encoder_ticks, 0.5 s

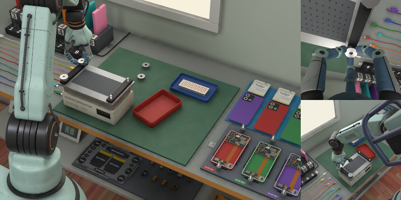R joints -25 17 104 -6 51 -49, 415 190 141, 1 0 -100, 23 97 0, 21, tips 0 -19 145, 16 11 146, -16 8 146. Torso joints 236. Base. Camera -679 -787 1222, 63 40 -66, 52 -85 -2
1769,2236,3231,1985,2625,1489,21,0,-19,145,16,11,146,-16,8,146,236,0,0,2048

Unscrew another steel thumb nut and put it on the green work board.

1770,2233,3233,1989,2623,807,7,0,5,132,-13,-9,123,19,-5,122,236,0,0,2048
